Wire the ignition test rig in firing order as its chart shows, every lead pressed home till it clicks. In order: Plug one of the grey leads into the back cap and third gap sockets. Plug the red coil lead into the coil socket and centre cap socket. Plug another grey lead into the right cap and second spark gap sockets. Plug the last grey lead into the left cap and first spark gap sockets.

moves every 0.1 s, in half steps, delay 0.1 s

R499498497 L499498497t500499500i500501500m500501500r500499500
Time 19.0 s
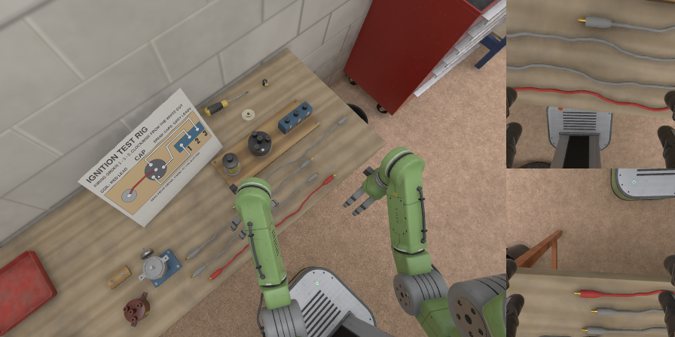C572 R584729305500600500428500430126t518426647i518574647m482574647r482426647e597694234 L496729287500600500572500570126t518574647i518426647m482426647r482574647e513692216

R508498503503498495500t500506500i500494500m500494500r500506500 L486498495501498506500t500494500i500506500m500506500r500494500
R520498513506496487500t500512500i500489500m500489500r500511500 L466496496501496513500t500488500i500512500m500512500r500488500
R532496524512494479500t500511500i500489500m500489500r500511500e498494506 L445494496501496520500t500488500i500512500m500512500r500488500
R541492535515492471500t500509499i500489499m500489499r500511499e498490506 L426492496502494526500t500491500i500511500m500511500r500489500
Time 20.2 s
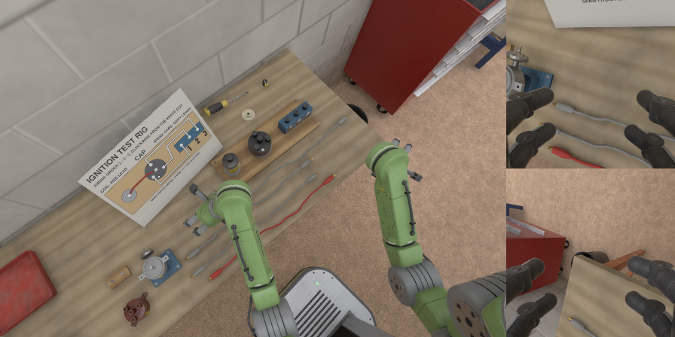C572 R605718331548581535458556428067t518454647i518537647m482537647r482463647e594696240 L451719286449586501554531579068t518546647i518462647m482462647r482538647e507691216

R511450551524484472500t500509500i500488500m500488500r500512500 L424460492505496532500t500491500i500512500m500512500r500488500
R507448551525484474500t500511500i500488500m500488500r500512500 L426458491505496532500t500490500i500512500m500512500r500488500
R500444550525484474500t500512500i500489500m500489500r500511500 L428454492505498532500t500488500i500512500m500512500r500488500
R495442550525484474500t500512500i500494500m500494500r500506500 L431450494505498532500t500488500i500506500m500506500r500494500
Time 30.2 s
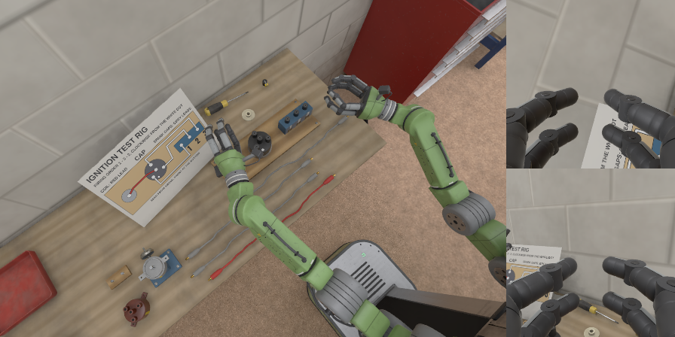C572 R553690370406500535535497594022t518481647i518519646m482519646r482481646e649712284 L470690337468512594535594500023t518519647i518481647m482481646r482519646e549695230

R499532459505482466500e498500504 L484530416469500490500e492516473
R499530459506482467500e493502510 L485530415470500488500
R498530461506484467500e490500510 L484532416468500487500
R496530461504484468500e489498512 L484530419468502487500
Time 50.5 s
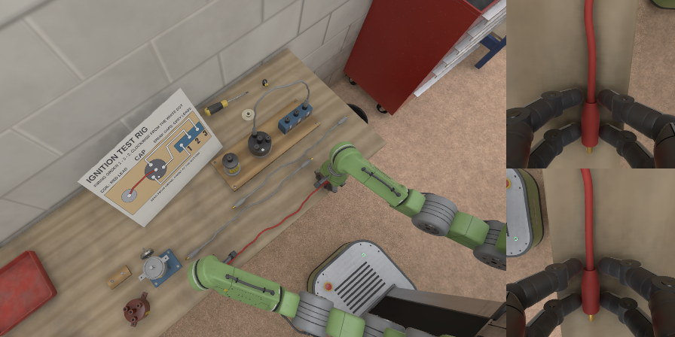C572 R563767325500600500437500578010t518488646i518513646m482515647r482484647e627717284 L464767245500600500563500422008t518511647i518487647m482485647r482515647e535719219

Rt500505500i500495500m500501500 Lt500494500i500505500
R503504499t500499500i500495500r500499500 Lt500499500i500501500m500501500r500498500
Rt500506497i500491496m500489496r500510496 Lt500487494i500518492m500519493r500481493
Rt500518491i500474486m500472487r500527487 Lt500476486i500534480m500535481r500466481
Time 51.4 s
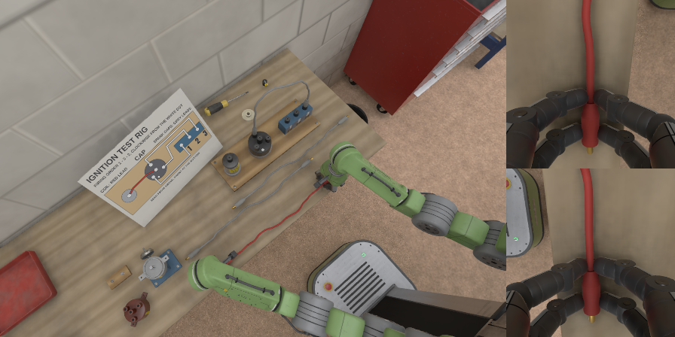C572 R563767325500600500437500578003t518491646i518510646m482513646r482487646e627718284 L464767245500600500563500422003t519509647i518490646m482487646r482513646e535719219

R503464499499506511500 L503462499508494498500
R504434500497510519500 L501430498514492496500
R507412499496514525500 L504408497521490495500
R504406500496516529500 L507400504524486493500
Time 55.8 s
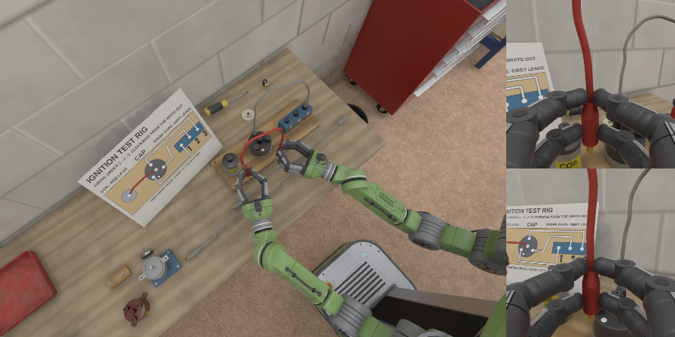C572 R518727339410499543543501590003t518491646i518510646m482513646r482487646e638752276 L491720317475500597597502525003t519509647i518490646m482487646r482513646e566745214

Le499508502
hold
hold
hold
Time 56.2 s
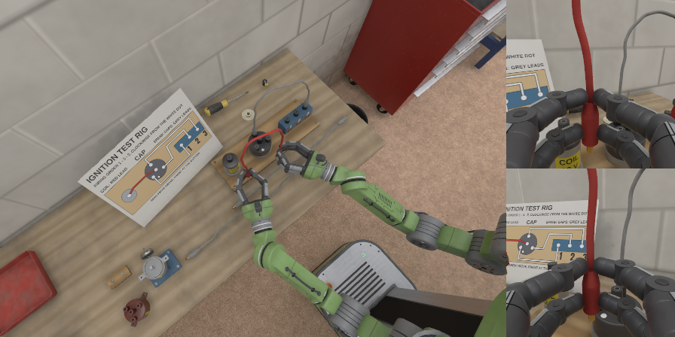C572 R518728339410499543543501590003t518491646i518510646m482513646r482487646e638753276 L491721317475500597597502525003t519509647i518490646m482487646r482513646e566745214

R500500500
L501498498
R503488504 L496486498
R502474513 L490474501
R481476535 L471478528
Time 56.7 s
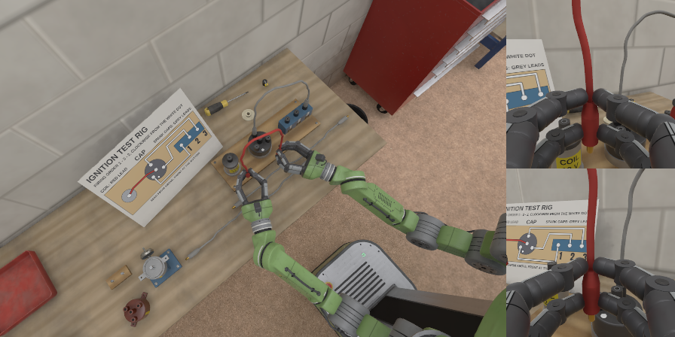C572 R518726340410499543543501590003t518491646i518510646m482513646r482487646e637752277 L490719317475500597597502525003t519509647i518490646m482487646r482513646e565744215

R450490559500502500500 L452490560
R433500573 L440500577
R433506573 L440506577
R455516551 L461516556
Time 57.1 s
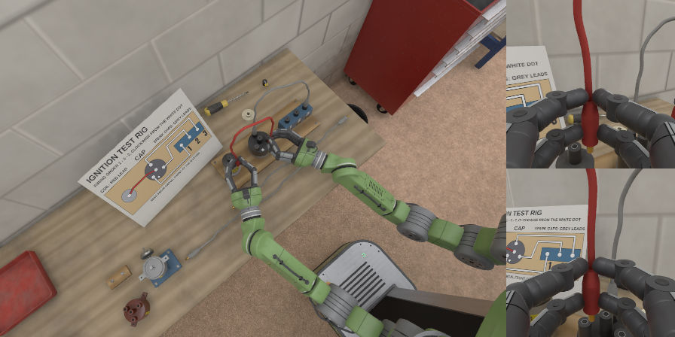C572 R507725353410499544544501590003t518491646i518510646m482513646r482487646e624746287 L479718330476500597597502524003t519509647i518490646m482487646r482513646e552739226

R480524525 L483524527
R497520505 L498518508
R503506499
R501500498
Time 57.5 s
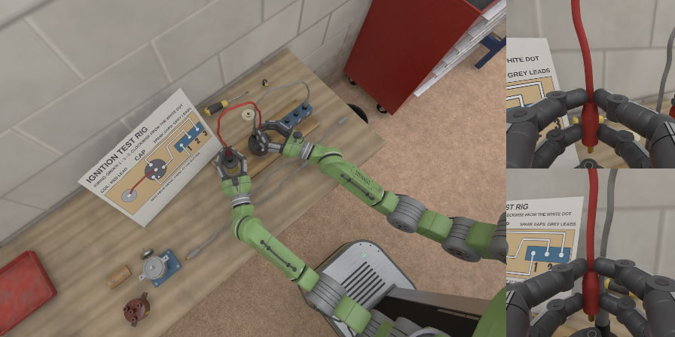C572 R502729359410499544544501590003t518491646i518510646m482513646r482487646e621746289 L475722336476500597597502524003t519509647i518490646m482487646r482513646e549740229

hold
L502500501
hold
hold
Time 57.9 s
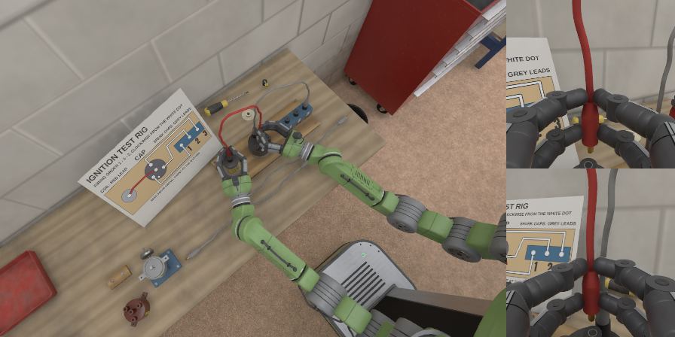C572 R501729359410499544544501590003t518491646i518510646m482513646r482487646e621745289 L475722337475500597597502525003t519509647i518490646m482487646r482513646e549740229

R504496497
hold
hold
hold
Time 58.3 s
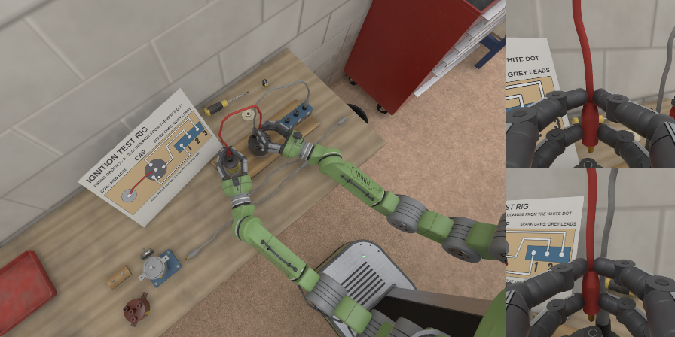C572 R502729359410499544544501590003t518491646i518510646m482513646r482487646e621745289 L475722337475500597597502525003t519509647i518490646m482487646r482513646e549740229

hold
hold
Ri500461472
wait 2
R503508499501500498500 L502508496
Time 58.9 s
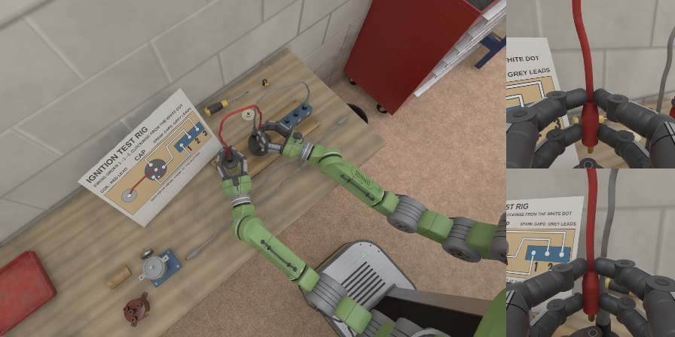C572 R501729359410499544544501590003t518491646i518510646m482513646r482487646e621745289 L475722337475500597597502525003t519509647i518490646m482487646r482513646e549740229

R505516498 L500516496499500502500
R505516498 L500516496
R503512499 L503512499
R503510499 L503512499
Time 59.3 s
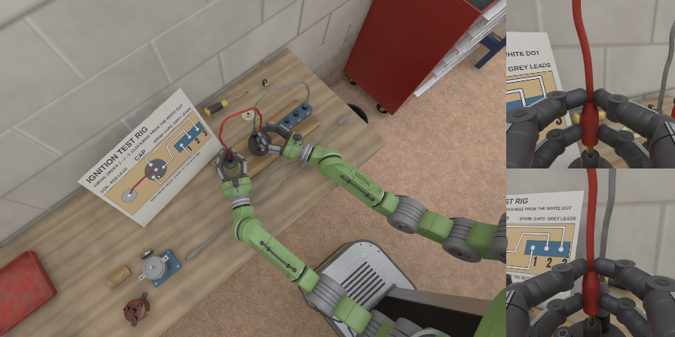C572 R502732359410500544544500590003t518491646i518510646m482513646r482487646e622747289 L475725336475500597597503525003t519509647i518490646m482487646r482513646e550741228

R503512499 L503512499
R501516498 L503516499
R500524500 L502524501
R499530502501500498500 L501530503
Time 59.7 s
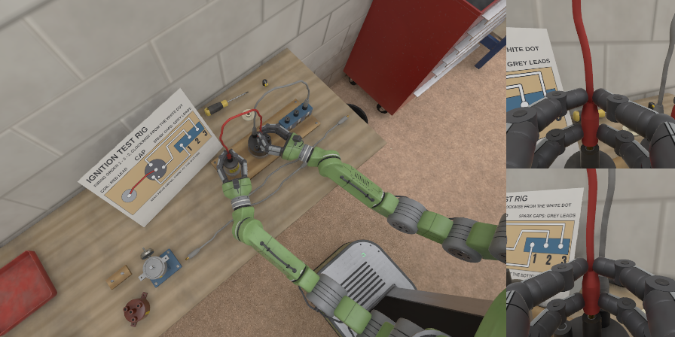C572 R502735359410499544544500590003t518491646i518510646m482513646r482487646e622748289 L475728336475499597597503525003t519509647i518490646m482487646r482513646e550742228

R497532501 L498532504
R496538503 L497536505
R496542503 L497540505
R496536503 L497534505
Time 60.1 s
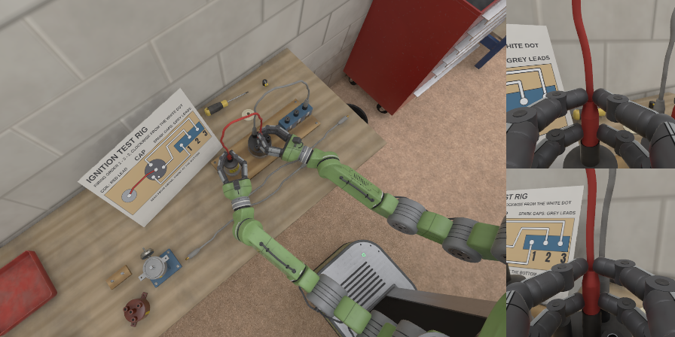C572 R502736358410497544544499590003t518491646i518510646m482513646r482487646e621749289 L475730336475498597597503525003t519509647i518490646m482487646r482513646e549743229

R496534503
R496526503 L498524504
R499516502 L499514502
R500504500 L502502501
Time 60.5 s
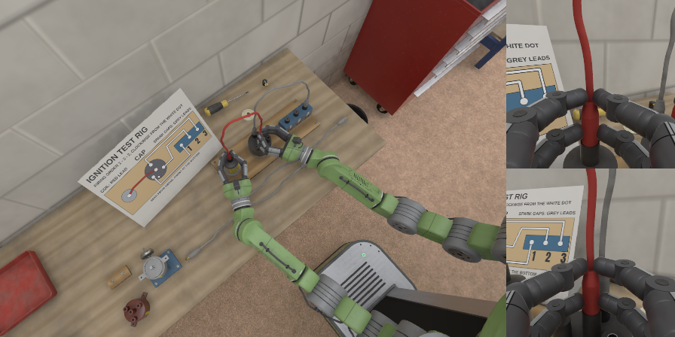C572 R502736358410498544544499590003t518491646i518510646m482513646r482487646e621748289 L475730336475499597597503525003t519509647i518490646m482487646r482513646e549743229

R502494501 L503494499
R503492499 L503492499
hold
L504492497
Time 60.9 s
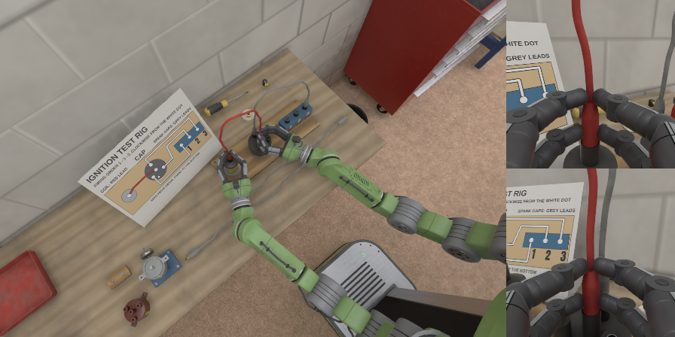C572 R502736359410500544544499590003t518491646i518510646m482513646r482487646e622748289 L474729336475500597597503525003t519509647i518490646m482487646r482513646e550743228

hold
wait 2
R503494499t500527483i500462473m500461474r500539474 Lt500471481i500540471m500540473r500460473
R503496499t500517490i500474485m500472485r500528485 L503494499t500482489i500528483m500528484r500472484
Rt500500498i500495497m500493497r500507497 L503496499t500499497i500505496m500507496r500493496
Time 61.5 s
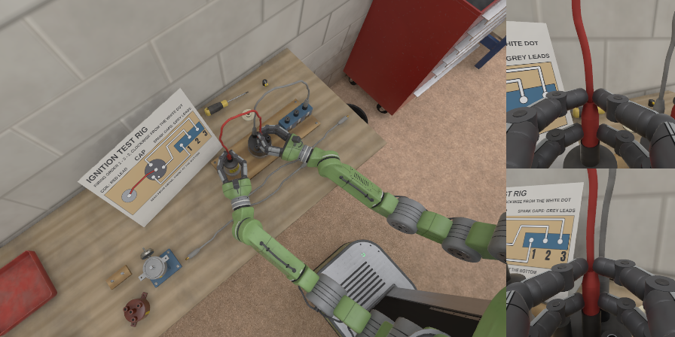C572 R502736359410500544544500590003t518491646i518510646m482513646r482487646e622748289 L474729336475500597597503525003t519509646i518490646m482487646r482513646e550742228

R504496497t500491501i500509501m500506501r500494501 L505496496t500510500i500492500m500494500r500506500
R516488491t500490501i500511501m500507501r500494501 L509488484t500511500i500490500m500493500r500506500
R533478486t500489502i500512502m500507501r500494501 L513478468t500511501i500489501m500493501r500506501
R551474482502494492500t500496500i500505500m500504500 L515476456490504502500t500504501i500494501m500496501
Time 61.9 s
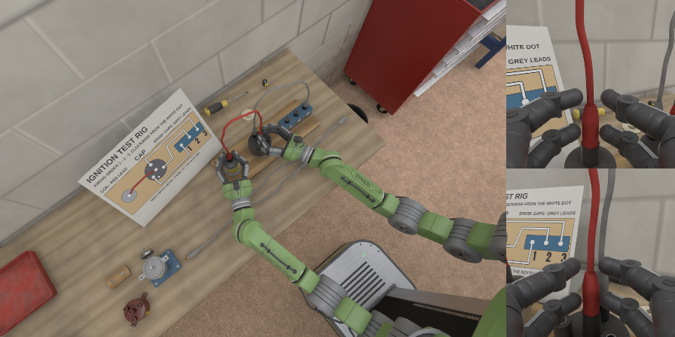C572 R505734357410500544544499590022t518481647i518519647m482519647r482482647e625748287 L475727333475500597597503525022t519520646i518482646m482481646r482519646e552743226

R562470486502490483500i500501500m500501500r500499500 L514472453481510506500i500499500m500499500r500501500
R563482505503486474500t500502500 L512484461473514508500t500498500i500501500m500501500
R561500521504482468500i500499500m500499500 L508502472470516509500r500499500
R559508529505480466500 L505514478468518508500t500499500
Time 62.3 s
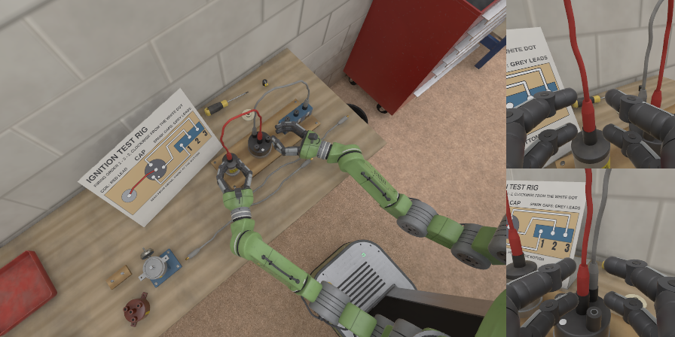C572 R518730357408514535534490593023t518481647i518520647m482520647r482480647e631748288 L478724324483515597598512515023t519519647i518480646m482480647r482520646e550738223

R561512530505480466500 L506518480468518510500
R562510529505480466500 L506518480468518510500
R562510529505480466500 L509518480466518509500
R559510529506480464500 L508516481466518509500
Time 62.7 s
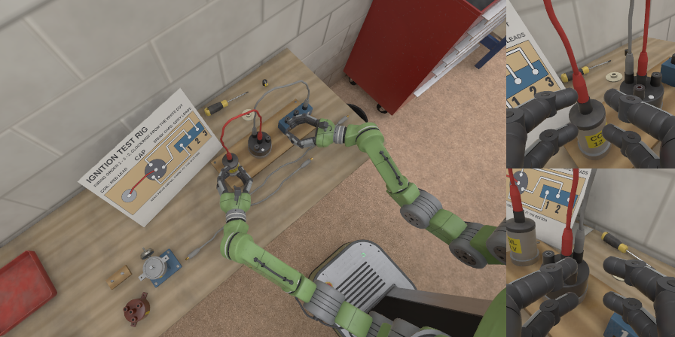C572 R531733363409536523517481597022t518481647i518519647m482519647r482480647e633743295 L479729320494538592598520498023t519519647i518481646m482481647r482519647e545732225

R559512529506480464500 L505516482468518510500
R558510531505480466500 L505516482467518510500
R556510530503480465500 L507514483467518510500
R557508529506480464500 L508512486468518508500
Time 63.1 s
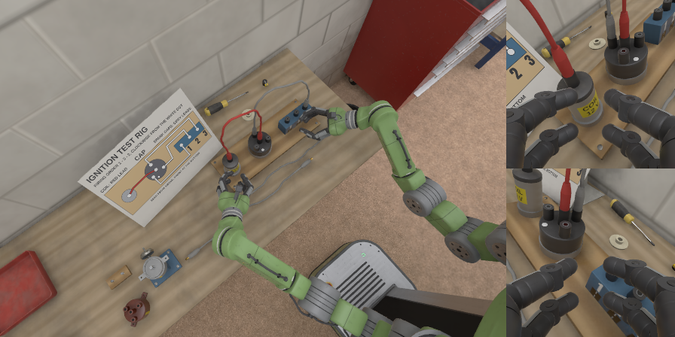C572 R543736369419557512497475597022t518481647i518519647m482519647r482480647e633735304 L480734316502558581595525479023t519519647i518481646m482481647r482519647e540725228

R557508526506482464500 L507512488468516508500
R554508527505482466500 L507512488468516510500
R552508526505482466500 L508514486468518510500
R552510526505482466500 L507512488468518510500
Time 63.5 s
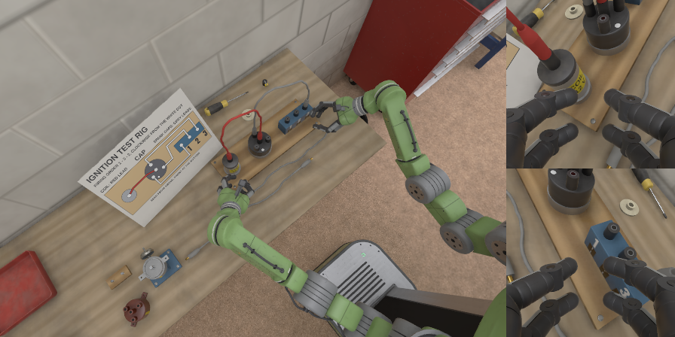C572 R555739375434575504477475594022t518481647i518519647m482519647r482480647e632725312 L481737313507576565589525461023t519519647i518481646m482481647r482519647e537718232

R550508525505482466500 L507512488468516510500
R550508525505482466500 L507512488468516510500
R551508523505482466500 L507514488468518510500
R551508523506482464500 L506514489468518510500
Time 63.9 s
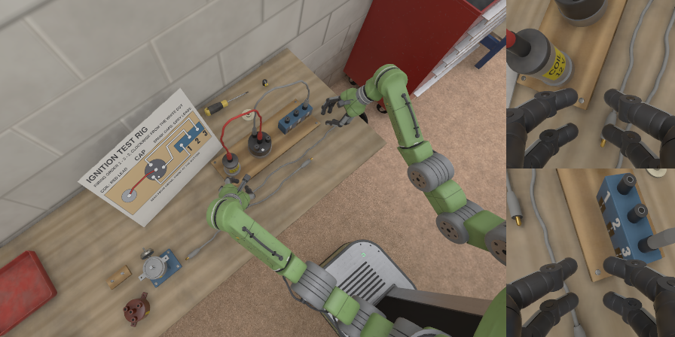C572 R567742380455589499459480589022t518481647i518519647m482519647r482480647e630715318 L482741310508590544581520445023t519519647i518481646m482481647r482519647e535711238

R549508522506482464500 L507518490468516510500
R547510523506480467500 L506526492469516511500
R545516522506482467500 L505532496469518511500
R537530515506482467500e477496517 L504538500468518510500e498492524
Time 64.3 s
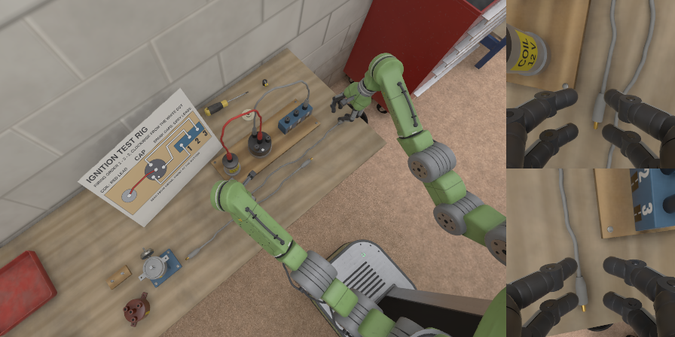C572 R578745386479598498442489581022t518481647i518519647m482519647r482480647e628708323 L483747308505598520572511431023t519519647i518481646m482481647r482519647e535707245

R527542510506482467500 L504544500468516508500
R513546505505486473500 L502538501476512507500
R504542500503490481500e485506503 L502526501483510507500e499512527
R502524496503494490500 L504512497491506504500
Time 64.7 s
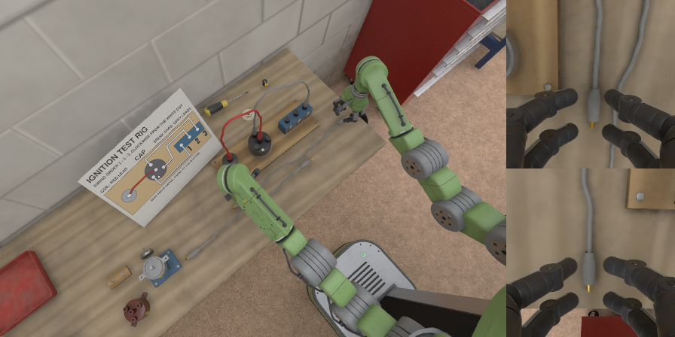C572 R582755388498600499433500574022t518481647i518519647m482519647r482480647e623710324 L483756308501600501564500423023t519519647i518481646m482481647r482519647e536707252

hold
L502498496
R502500496
R499502497500502500500 L501500498
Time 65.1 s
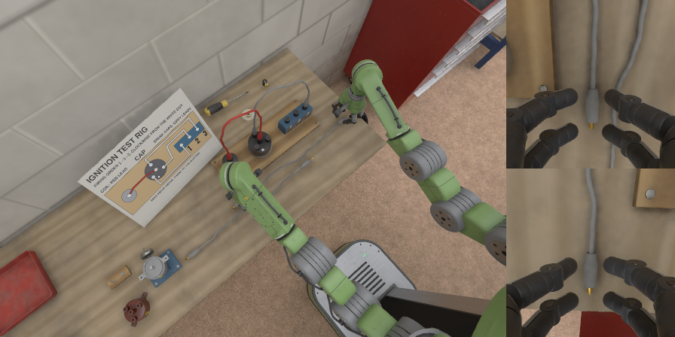C572 R582756387500600500432500573022t518481647i518519647m482519647r482480647e623710323 L483756308500600500563500422023t519519647i518481646m482481647r482519647e536708252

R499512497500504500500 L501510498
R502522496500506500500 L500524496
R502534496500508500500 L499534493
R500536496500508500500 L500536491
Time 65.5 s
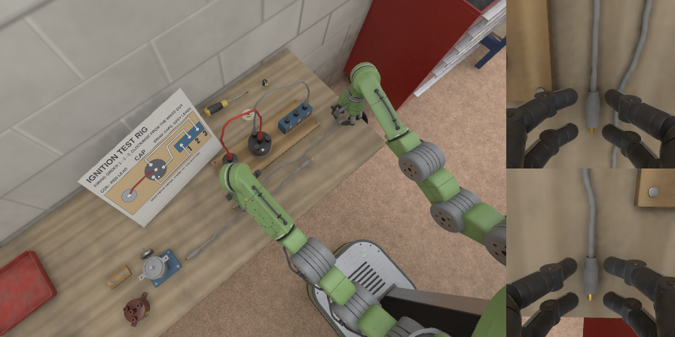C572 R582761387500600500435500576022t518481647i518519647m482519647r482480647e623713323 L483761307500600500563500422023t519519647i518481646m482481647r482519647e536711252

R502534496 L501532494
R502526496 L502526496502498501500
R502518496 L504520497
R501510498 L503512499
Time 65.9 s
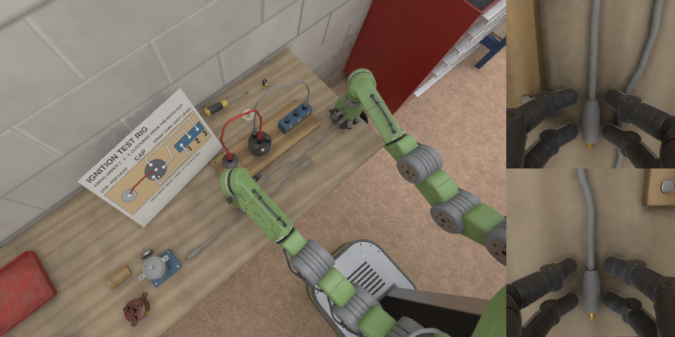C572 R582767387500600499437501577022t518481647i518519647m482519647r482480647e623717323 L483767307500600500564500423023t519519647i518481646m482481647r482519647e536715251

R501504498
hold
hold
Rt500503500i500498500m500498500r500503500 Lt500497500i500502500m500503500r500498500
Rt500505500i500495500m500495500r500505500 Lt500495500i500504500m500505500r500495500
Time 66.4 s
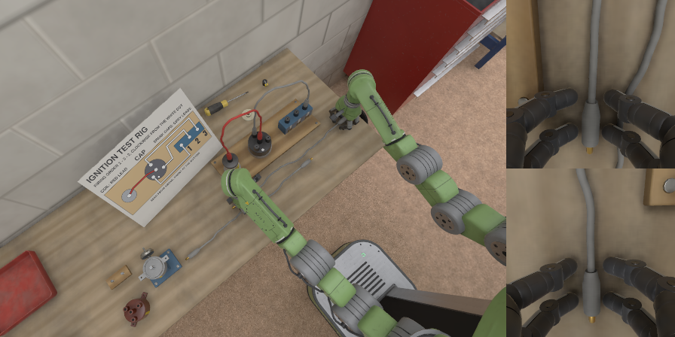C572 R582767387500600500437500577021t518481647i518519646m482519646r482480647e623717323 L483767307500600500564501423022t519519647i518481646m482481647r482519646e536715251

Rt500505500 Li500504500
Rt500505500i500495500m500495500r500505500 Lt500495500i500504500m500505500r500495500
Rt500505500i500495500m500495500r500505500 Lt500495500i500505500m500505500r500499500
Rt500505500i500495500m500501500r500501500 Lt500495500m500501500
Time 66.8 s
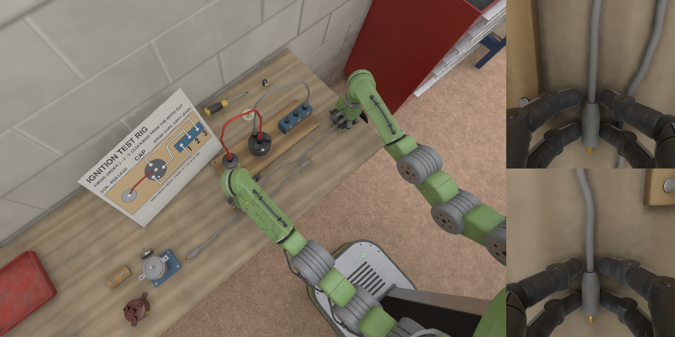C572 R582767387500600500437500577009t518488647i518513646m482515647r482484647e623717323 L483767307500600500564501423011t519512647i518486646m482485647r482516647e536715251

Rt500505500i500495500m500501500 L501504498t500495500i500505500r500500499
Rt500506500i500495500 Lt500499500i500505500
Rt500500499i500494500 Li500505500
R501506498t500510495i500487494m500486495r500513495 Lt500498499i500502499m500503499r500499500
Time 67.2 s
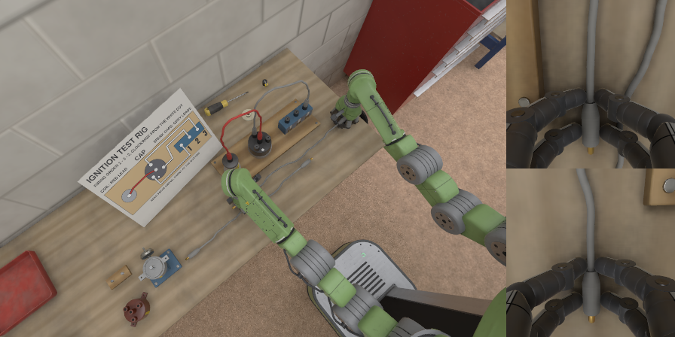C572 R582767387500600500437500577005t518490648i518511648m482516647r482485647e623717323 L483767307500600501564501423005t518510647i518489647m482485647r482516646e536715251

Rt500521488i500471483m500470485r500530485 Lt500486493i500519490m500520491r500481492
Rt500532481i500460471m500458473r500542473 Lt500475486i500533479m500535480r500467482
Rt500533480i500459470m500458472r500542472 Lt500469481i500540471m500541472r500459474
Rt500532480
R501504498500502500500 L501502498
